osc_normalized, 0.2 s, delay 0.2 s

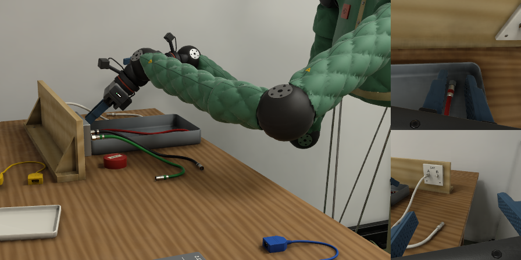R 725 -349 135, 91 41 -7, 41 -87 26, 110. L 896 -8 60, 73 -8 -68, -11 -99 0, 24. Camera 977 1632 452, -21 -94 -25, -98 22 0

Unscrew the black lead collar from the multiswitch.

[-0.003, 0.000, 0.002, 0.000, 0.000, 0.000, -1.00, -0.052, 0.261, 0.092, 0.078, -0.034, 0.101, 0.56]
